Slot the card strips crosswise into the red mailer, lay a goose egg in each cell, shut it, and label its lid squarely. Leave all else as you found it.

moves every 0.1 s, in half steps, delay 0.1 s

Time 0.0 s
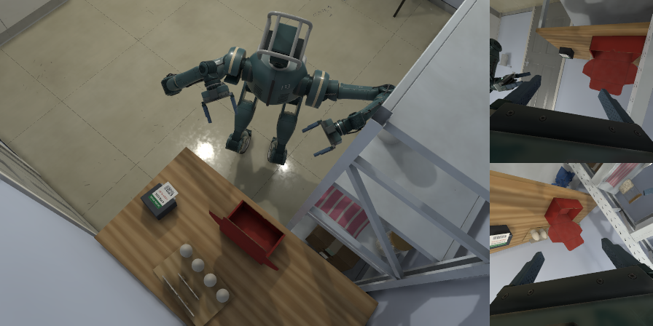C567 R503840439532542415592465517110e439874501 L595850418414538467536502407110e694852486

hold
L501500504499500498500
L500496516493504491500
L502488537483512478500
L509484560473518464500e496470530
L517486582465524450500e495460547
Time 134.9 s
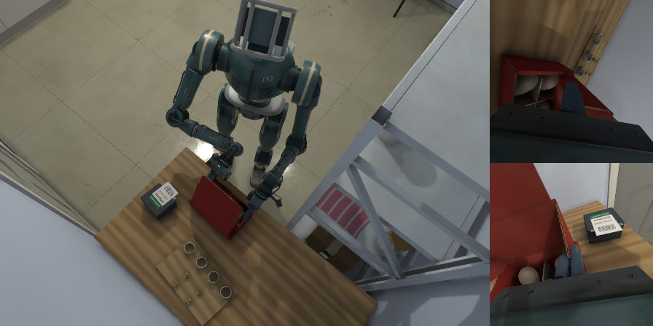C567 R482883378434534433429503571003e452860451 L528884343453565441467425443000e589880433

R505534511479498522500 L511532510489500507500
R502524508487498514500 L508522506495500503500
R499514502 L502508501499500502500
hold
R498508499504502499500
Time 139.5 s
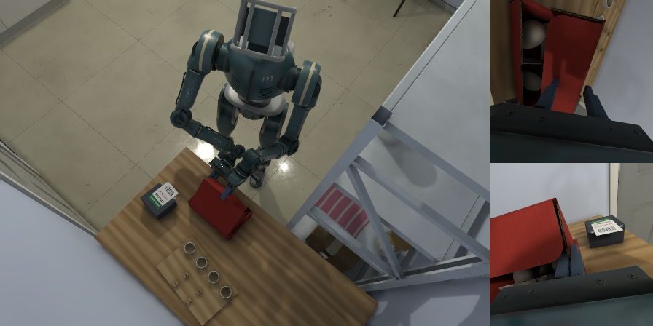C567 R483889380432514428427502569003e455864452 L507873364455574450450433445048e578877429

hold
hold
R510500508
R525496527e517524518
R540494543e525540535
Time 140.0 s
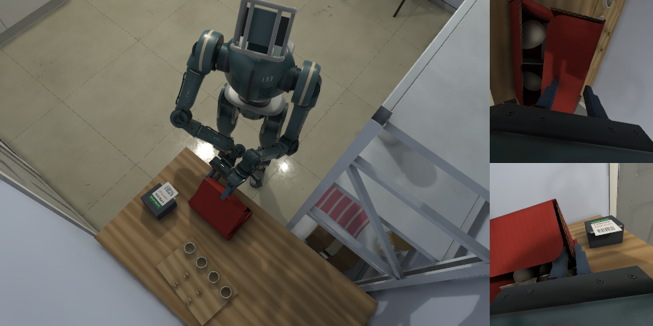C567 R484889381432514428427502569016e455864453 L507873364455574450450433445048e578877429

R546492552e532544543
R530494546503494505510e515536544 L497514497
R505500536507486511500e483524546 L495534497
R477506524509480518500e452510547 L498552500
R459510517512476522500e436500549 L504558507
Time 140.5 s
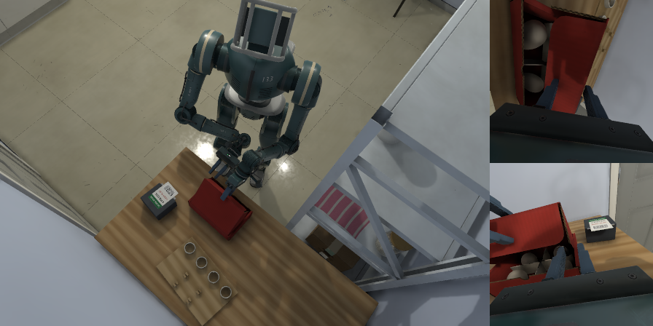C567 R491888393437514424423496564026e458873463 L506877364455574450450433445049e579878430

R452512512513478526500e431490545 L511558512
R450512513514482529500 L516558514
R452512512515486533500 L516550513503500495500
R454508512517490533500 L511536510512500489500
R455508511517496533500 L505524503518500483500
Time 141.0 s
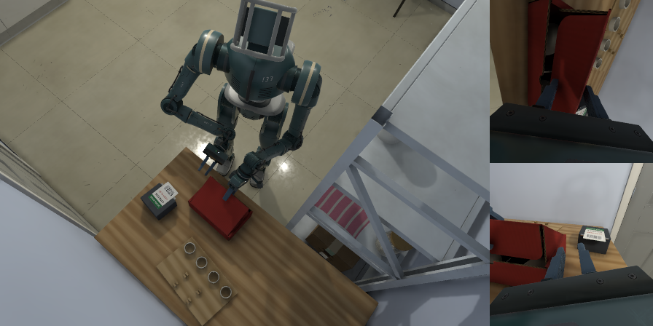C567 R479891397447509416418468548026e442870473 L510889368456576451449435444049e585882438

R459508510517500533500 L500514498524500479500
R463508509517502535500 L500514500524500479526
R467508508519504534500e484488496 L508518508521500484500
R469506508519508532500e492490492 L514526515514500490500
R473506507519510532500e498496499 L517534518509500494500
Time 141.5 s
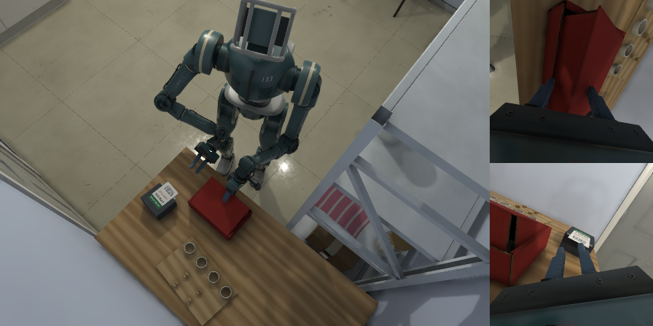C567 R469892400444506417433438540026e435866475 L511893370469589466441454434067e579879432

R472506505521510532500e502506510 L516542514505500495500
R474508503520510530500e506512515 L511544510
R475506500520512530500e510514514 L508542506
R479506497522512528500e513516511 L505534503502500500500
R478508493523512527500e515516509 L502526501
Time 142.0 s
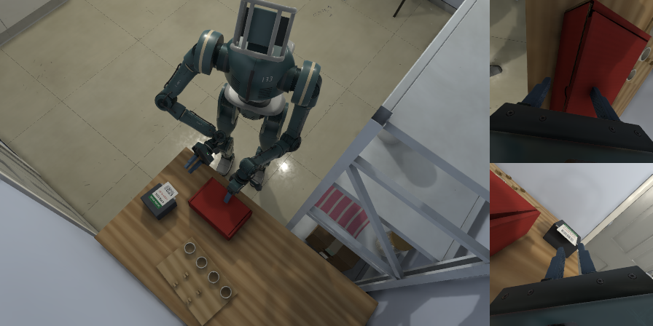C567 R462894400435503424458415532026e436867477 L514902373471590468440457433076e582881436

R477510489523512527500e515512502
R476510486524510529500
R476512479525508527500
R476516471525508527500
R475518465525506525500
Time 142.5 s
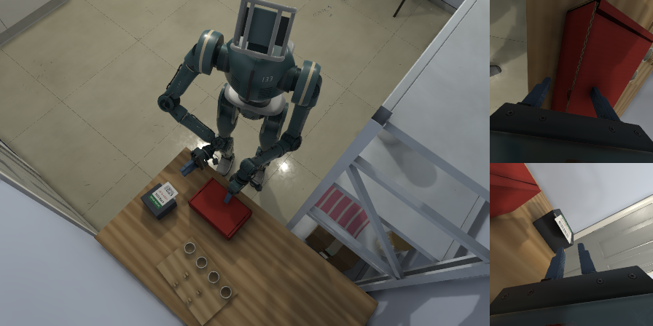C567 R456896397427502432483403515026e439869476 L514904373471590467440456433076e583881437

R476518463524502521500
R481516466519498516500
R488510476513498509500
R493506489
hold
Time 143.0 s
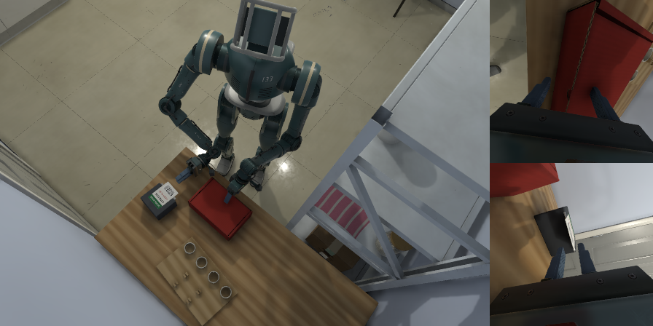C567 R451900389426502433499400499026e441868471 L514904373471590467440456433076e583881437

hold
hold
hold
R499500490 L502482500
R499500482 L503456497
R498498478 L510436483
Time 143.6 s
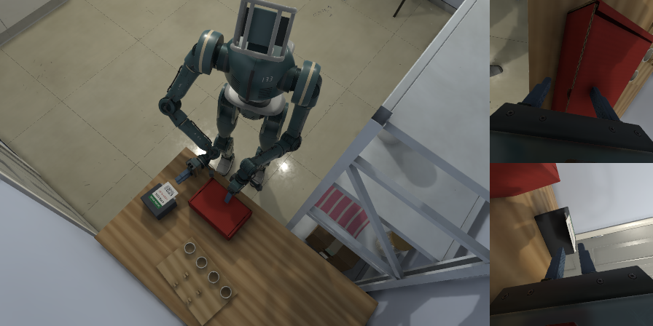C567 R451900388426502433498400499026e441868471 L514901373471590468440457433075e583881437

R495498479 L523436467e501480456
R491500482 L541442444
R490502484 L555448426
R488500486 L562452420
R486500487 L564452420
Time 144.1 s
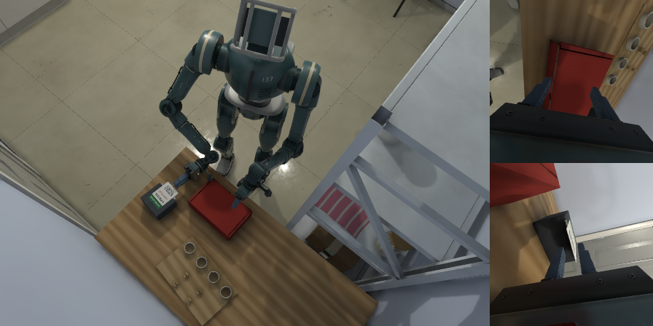C567 R449900383426502433498400499026e442868468 L524886360472591469439458433075e583876426

R484500487 L562454420
R486500487 L557458423
R487500489e496490491 L548464436
R489502490 L536474456
L517486477
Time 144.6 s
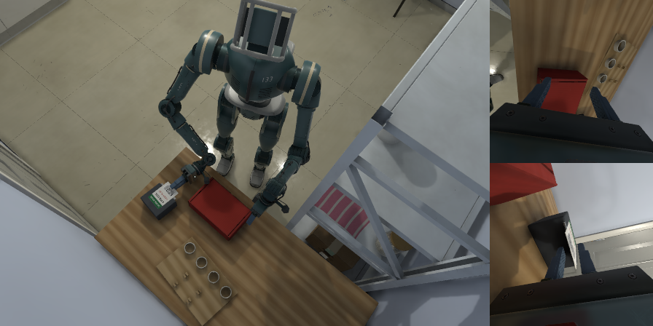C567 R445900379426502433498400499026e441866467 L538875341472591469439458433075e588866413

R500500498
hold
R500500500500500500494
R500500500 L500500500
hold
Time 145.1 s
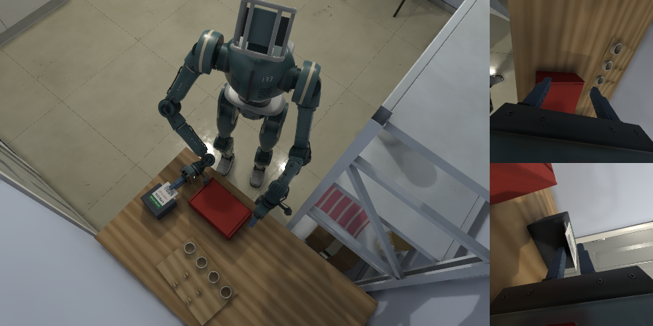C567 R445900379426502433498400499020e441866466 L540874339472591469440458432075e588865411

R500500500500500500494
hold
R500500500500500500495
hold
R500500500500500500497
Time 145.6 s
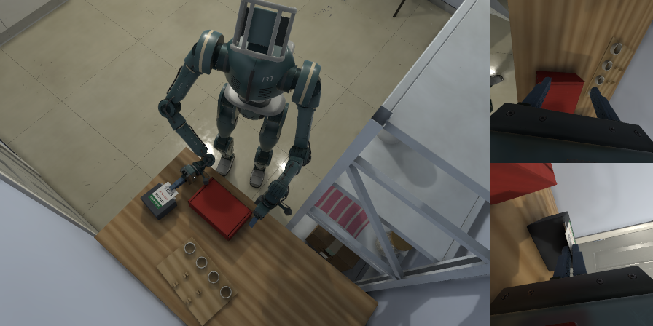C567 R445900379426502433498400499007e441866466 L540874339472591468440458433075e588865411

hold
hold
hold
hold
hold
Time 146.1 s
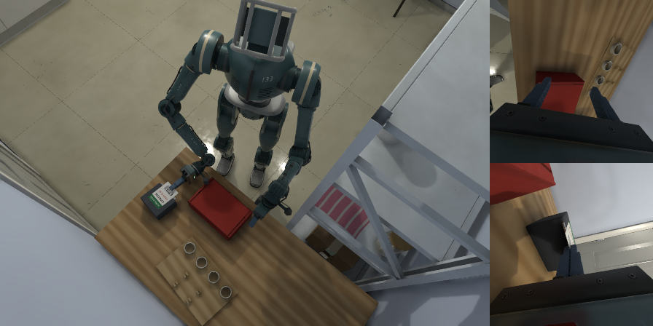C567 R445900379426501433499400499000e441866466 L540874339472591468440458433075e588865411

hold
hold
hold
hold
hold
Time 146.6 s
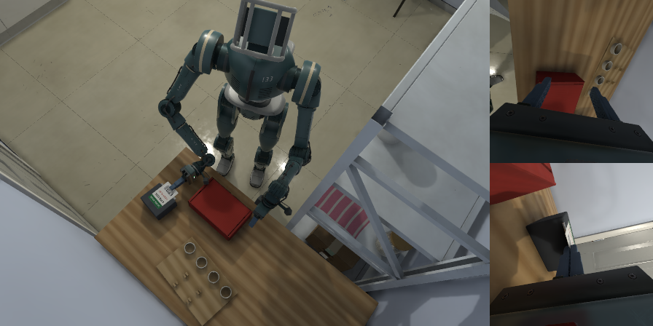C567 R445900379426501433499400499000e441866466 L540874339472591468440458433075e588865411

hold
hold
hold
hold
hold
hold
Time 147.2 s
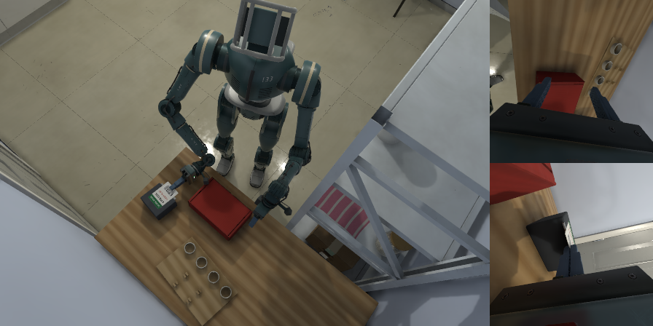C567 R445900379426501433499400499000e441866466 L540874339472591468440458433075e588865411

hold
hold
hold
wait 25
R508492508
R516478514
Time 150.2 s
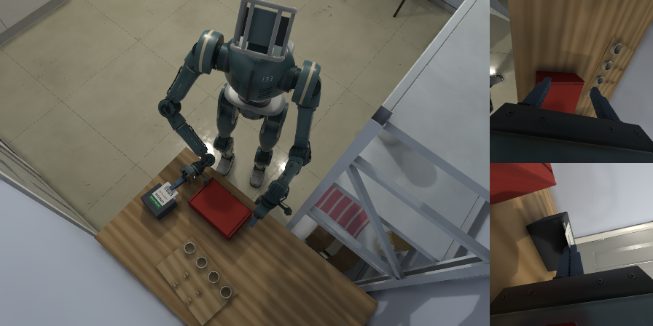C567 R445900379426501433499400499000e441866466 L540874339472591468440458433075e588865411

R523458519
R524444514500498500500
R542442504507494494500
R564450494512492491500
R590460481513492486500e530500463
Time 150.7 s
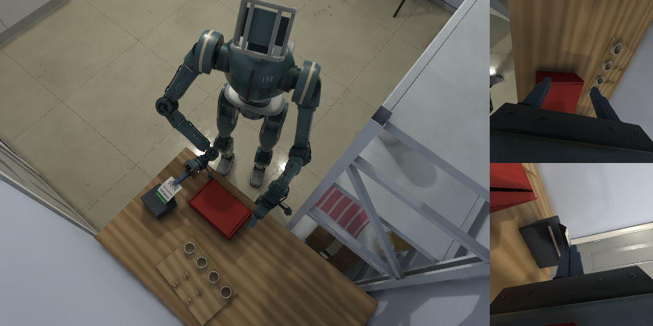C567 R451889382427505432497400496000e438864467 L539874339472591468440458433075e588865411

R605476473511492485500e552506454
R611486465505492486500e570508451
R611494465501494489500e581510452
R610496463500496494500e587506453
R610496463503496497500
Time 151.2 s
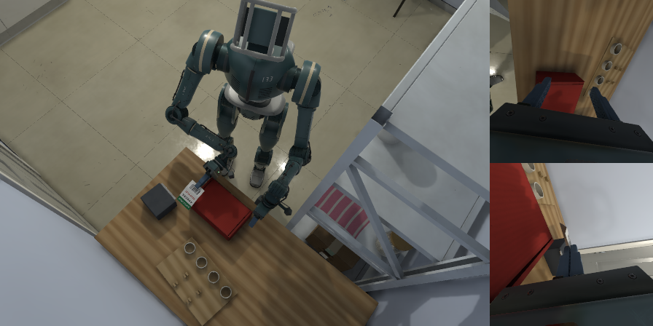C567 R478883375433518428486402489000e452865456 L540874339472591468440458433075e588865411

R606496464504496499500
R601498466504496501500
R582498473504498501500
R559498481504498501500
R530498490
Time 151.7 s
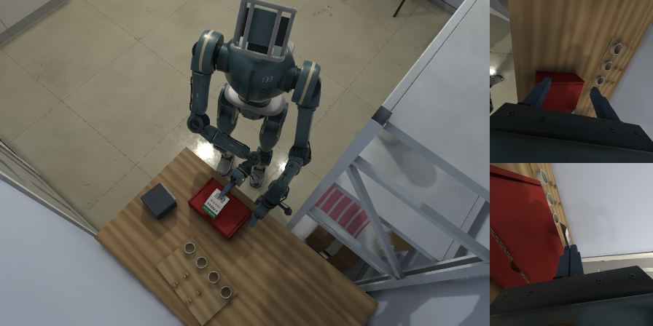C567 R504882366435520427486402485000e477864447 L540874339472591468440458432075e588865411

R511500495
hold
hold
hold
R497516503
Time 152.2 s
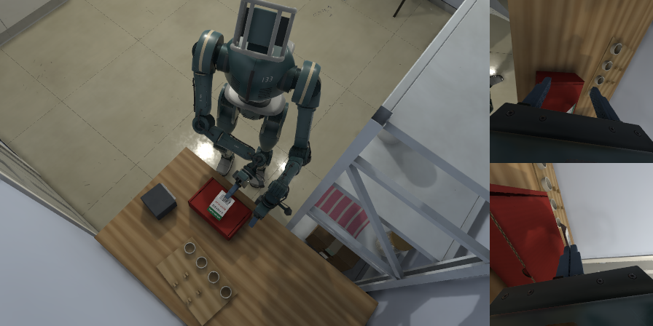C567 R508882365435521427486402484000e481863446 L540874339472591468440458433075e588865411

R493532506500498500500
R495538505
R499536504
R503532503
R503530503
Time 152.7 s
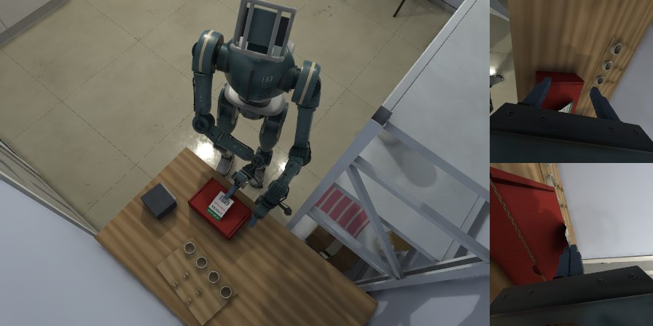C567 R507889366436521426486402484000e481866448 L539874339472591468440458432075e588865411

R503526503
R502524501
R502518501
R500510502500500500513
hold
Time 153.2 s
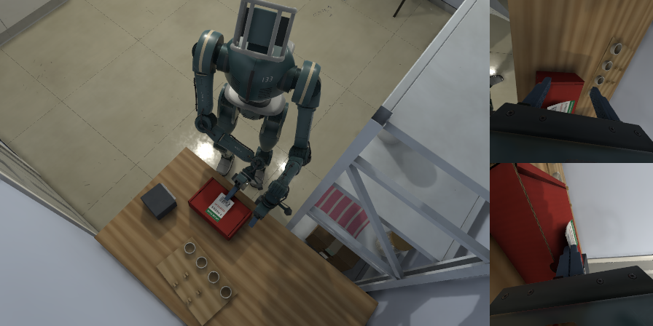C567 R508895366436521426486402484000e483867449 L540874339472591468440458432075e588865411

R500500500
R500500502
R503500503e497496495
R509498510
R518496520502500500496
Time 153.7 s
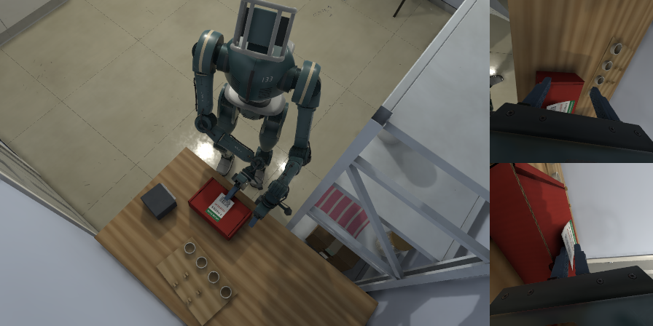C567 R508894366436520426487402485013e483867449 L539874339472591468440458432075e588865411

R523494527503500497500
R523490525505500495497
R512490514512500489497
R501492498520500482500
R493492487526500479500
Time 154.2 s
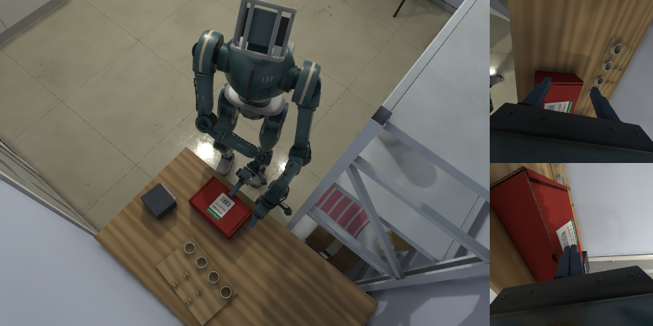C567 R512893371437526427482404480000e483867450 L540874339472591468440458432075e588865411

R492490485527500477500
R492488486528500474500
R492488484528500474500
R481492474527500477500
R469498460524500479500
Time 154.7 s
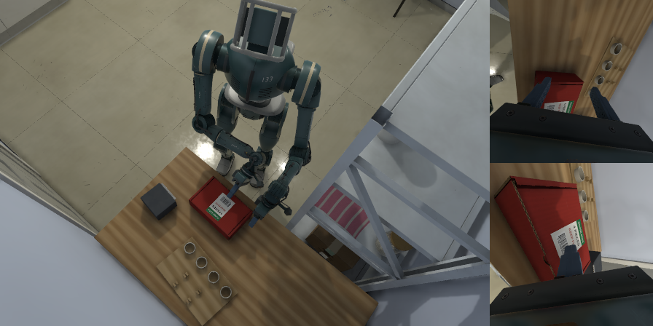C567 R510890368446556438463417458000e480865447 L540874339472591468440458433075e588865411

R450506443515500488500
R438514429505500495500
R442516434
R456516449
R474520472
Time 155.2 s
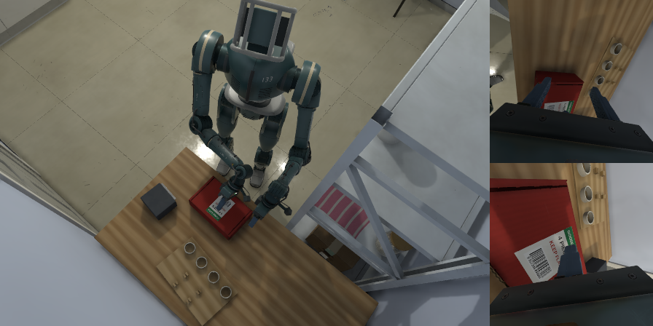C567 R498892353452569445455427449000e478859442 L539874339472591468440458432075e588865411

R488524486
R497526497
R500524500
R500520500
hold
